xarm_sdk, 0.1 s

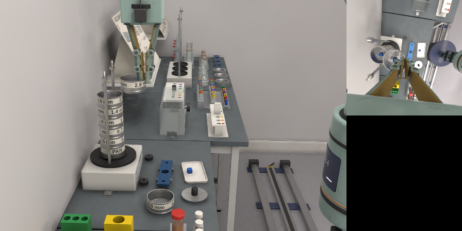R 726 -32 353, -1 0 -100, -100 1 1, 5. Camera 594 1161 703, 3 -93 -37, -100 -4 0
arm.set_servo_cartesian([725.5, -32.2, 352.8, 179.6, -0.2, -90.4])
arm.set_gripper_position(23)

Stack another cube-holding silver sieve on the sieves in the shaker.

arm.set_servo_cartesian([725.2, -32.4, 353.0, 179.9, -0.1, -90.4])
arm.set_gripper_position(1)
